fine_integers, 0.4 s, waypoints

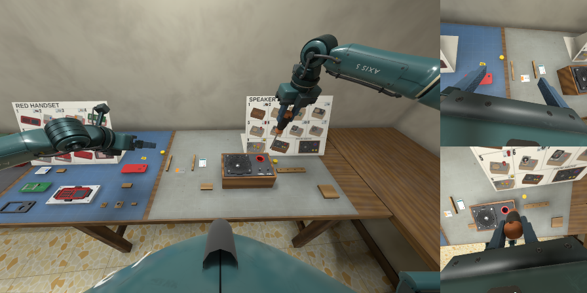R 559 -229 290, 16 3 -99, 12 -99 -1, 31. L 509 297 217, 68 -19 -71, -25 -97 3, 110. Base. Head 0 43. Camera 112 0 570, 73 0 -68, 0 -100 0
55887,-22898,29045,-31033,-1784,-2479,3104,50924,29711,21737,27824,-3330,11340,11000,0,0,0,11,7512

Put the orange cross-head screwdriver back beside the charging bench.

54210,-37032,25855,-30676,-1688,-4775,2163,50911,29706,21742,27834,-3327,11343,11000,-3,3,0,11,7507
